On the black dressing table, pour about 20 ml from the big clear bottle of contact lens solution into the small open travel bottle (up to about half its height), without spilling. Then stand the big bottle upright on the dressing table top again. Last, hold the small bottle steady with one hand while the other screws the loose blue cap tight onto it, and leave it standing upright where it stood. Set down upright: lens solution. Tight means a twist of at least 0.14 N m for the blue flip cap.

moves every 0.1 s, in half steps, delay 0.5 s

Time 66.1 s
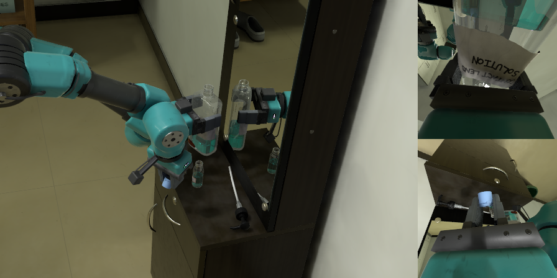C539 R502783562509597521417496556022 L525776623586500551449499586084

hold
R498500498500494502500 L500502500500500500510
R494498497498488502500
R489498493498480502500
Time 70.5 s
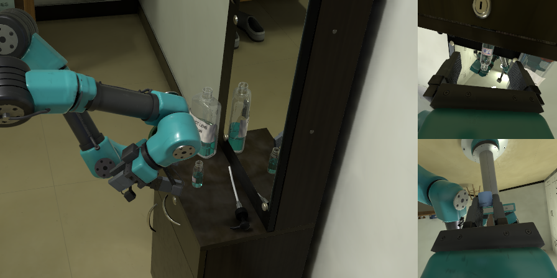C539 R470771545429571500500500400022 L507800585597524503497500600094

L540510501500500500494
L528508500500500500494
L516504499500500500494
L508500499500500500494
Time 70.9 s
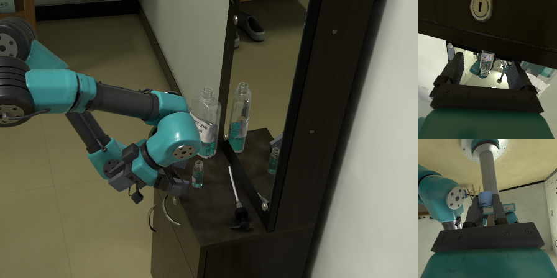C539 R470771545429571500500500400022 L513802585597525503497500600082

L502500500500500500494
L500500500500500500494
L500500500500500500494
L500500500500500500494
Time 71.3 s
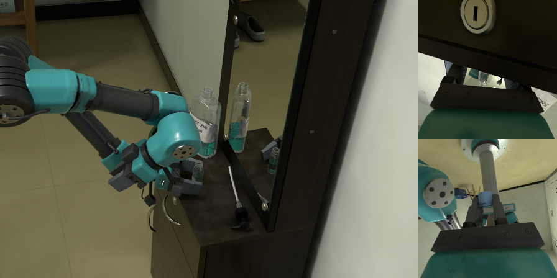C539 R470771545429571500500500400022 L521804585597524503497500600070

L500500500500500500494
R500500500500500500490 L500500500500500500460
L500500500500500500460
L500500500500500500460
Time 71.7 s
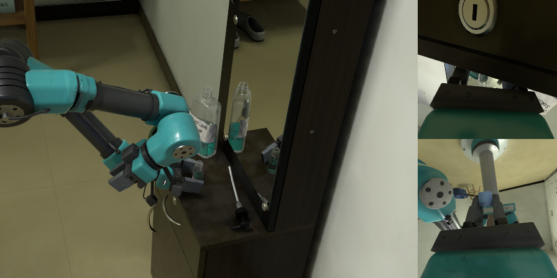C539 R470771545429571500500500400022 L521804585597524503497500600058

L500500500500500500466
hold
hold
hold
